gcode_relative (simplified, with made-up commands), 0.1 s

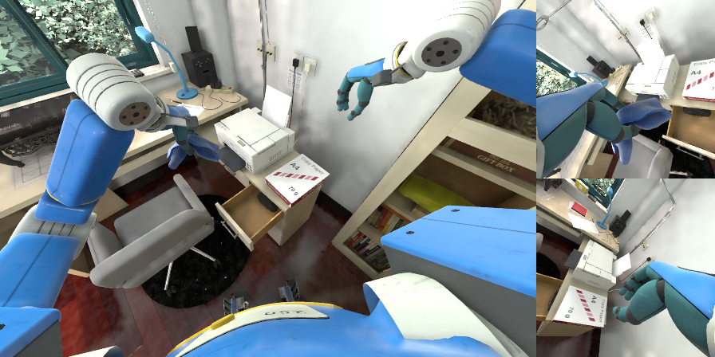R 503 -304 1185, 10 1 -100, 99 10 10, 25, tips 15 27 124, 21 66 125, 4 67 125. L 514 106 1130, 5 0 -100, -99 10 -5, 10, tips 15 -31 125, 21 -56 125, 4 -57 126. Base. Head -12 52. Camera 129 -20 1439, 61 -12 -79, -20 -98 0

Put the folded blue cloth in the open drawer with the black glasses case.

T1 G91 G1 X0.0 Y0.0 Z0.0 A0.0 B0.0 C0.0 S24.8
T2 G91 G1 X0.0 Y0.0 Z0.0 A0.0 B0.0 C0.0 S8.2
M100 (base) 6.3 -9.6 0.1
